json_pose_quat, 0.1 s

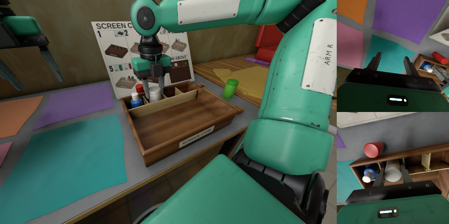R 441 -216 68, 0 0 -100, -13 -99 0, 42. L 520 55 159, -1 0 -100, 3 -100 0, 66. Base. Head -36 40. Camera 122 -50 279, 62 -44 -65, -58 -81 0
{"right": {"position": [0.441, -0.216, 0.068], "rotation": [0.001, 0.998, -0.064, 0.000], "gripper": 0.042}, "left": {"position": [0.520, 0.055, 0.159], "rotation": [0.002, -1.000, -0.016, 0.007], "gripper": 0.066}, "base": [0.000, 0.000, 0.000], "head": [-0.620, 0.700]}

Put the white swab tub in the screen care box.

{"right": {"position": [0.441, -0.216, 0.066], "gripper": 0.058}}
